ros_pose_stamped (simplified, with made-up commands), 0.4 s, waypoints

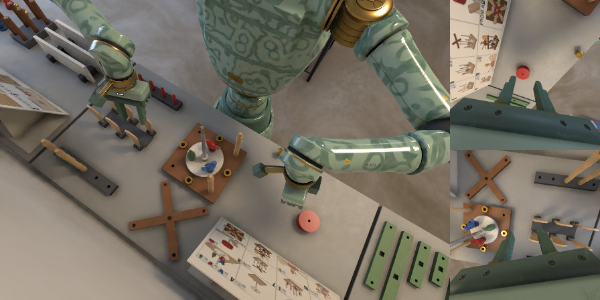R 466 -149 226, 21 8 -97, 35 -94 0, 45. L 412 332 229, -2 22 -98, -98 -20 -2, 38. Base. Camera 642 237 832, -36 -18 -92, -54 84 5
right_pose: {position: {x: 0.4655, y: -0.1485, z: 0.2259}, orientation: {x: -0.977, y: -0.178, z: -0.113, w: 0.022}}
right_gripper: {position: 0.0447}
left_pose: {position: {x: 0.4117, y: 0.3320, z: 0.2290}, orientation: {x: -0.770, y: 0.629, z: 0.079, w: 0.077}}
left_gripper: {position: 0.0378}
base: {forward: 0.0000, left: 0.0000, turn_left: 0.000}

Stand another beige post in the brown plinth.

right_pose: {position: {x: 0.5499, y: -0.2318, z: 0.2305}, orientation: {x: -0.992, y: 0.054, z: -0.115, w: -0.006}}
left_pose: {position: {x: 0.4118, y: 0.3322, z: 0.2289}, orientation: {x: -0.770, y: 0.629, z: 0.079, w: 0.077}}
base: {forward: 0.0001, left: -0.0002, turn_left: 0.000}
